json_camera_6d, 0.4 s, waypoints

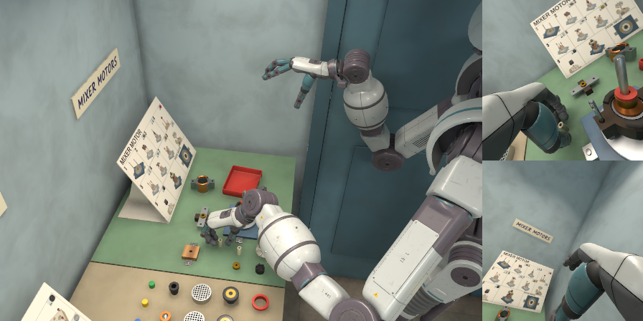R 141 -239 1454, -58 56 59, -73 -67 -9, 119, tips 21 -14 152, 30 130 154, 6 130 154. L -68 268 1450, -6 76 64, 99 14 -8, 25, tips 22 -35 153, 34 -80 154, 9 -80 154. Base. Camera 1156, 1 -77 -63
{"right": {"position": [0.141, -0.239, 1.454], "rotation": [-0.348, 0.487, -0.801, -0.734, -0.673, -0.090], "gripper": 0.119, "thumb": [0.021, -0.014, 0.152], "index": [0.030, 0.130, 0.154], "middle": [0.006, 0.130, 0.154]}, "left": {"position": [-0.068, 0.268, 1.450], "rotation": [0.150, -0.628, 0.764, 0.987, 0.142, -0.076], "gripper": 0.025, "thumb": [0.022, -0.035, 0.153], "index": [0.034, -0.080, 0.154], "middle": [0.009, -0.080, 0.154]}, "base": [0.000, 0.000, 0.000]}

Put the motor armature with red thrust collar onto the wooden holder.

{"right": {"position": [0.141, -0.239, 1.453], "rotation": [-0.348, 0.487, -0.801, -0.734, -0.673, -0.090], "gripper": 0.119, "thumb": [0.021, -0.014, 0.152], "index": [0.030, 0.130, 0.154], "middle": [0.006, 0.130, 0.155]}, "left": {"position": [-0.067, 0.252, 1.437], "rotation": [0.150, -0.628, 0.764, 0.987, 0.143, -0.076], "gripper": 0.031, "thumb": [0.022, -0.032, 0.153], "index": [0.034, -0.084, 0.154], "middle": [0.009, -0.084, 0.154]}, "base": [0.000, 0.000, 0.000]}
